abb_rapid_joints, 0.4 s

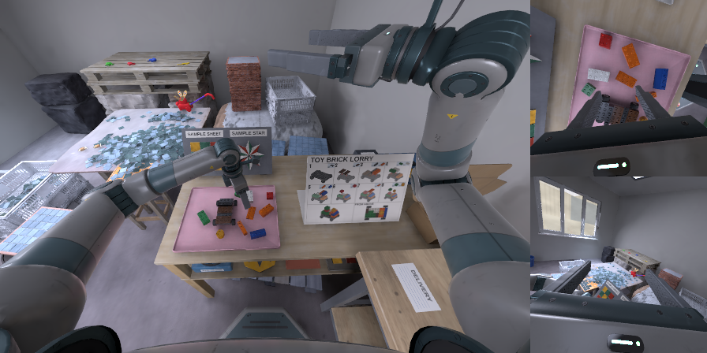R joints 65 30 -19 138 -120 77 28, 553 -61 630, 64 76 -7, 77 -64 9, 128. L joints 59 29 -68 105 -116 95 4, 574 93 101, 4 -10 -99, -90 -43 1, 80. Torso joints 806. Head 0 47. Camera 136 0 711, 68 0 -74, 0 -100 0
T_ROB_R: MoveAbsJ [65.0,29.6,-19.1,138.1,-119.8,76.9,27.8], vmax, fine, tool0;
T_ROB_R: g_MoveTo 128.0;
T_ROB_L: MoveAbsJ [58.6,28.6,-68.4,105.0,-115.8,95.1,4.2], vmax, fine, tool0;
T_ROB_L: g_MoveTo 79.5;
Set_torso [806.4];
Set_head [0.1,47.1];

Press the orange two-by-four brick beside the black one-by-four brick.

T_ROB_L: MoveAbsJ [61.8,24.7,-71.7,96.6,-105.9,91.7,-35.4], vmax, fine, tool0;
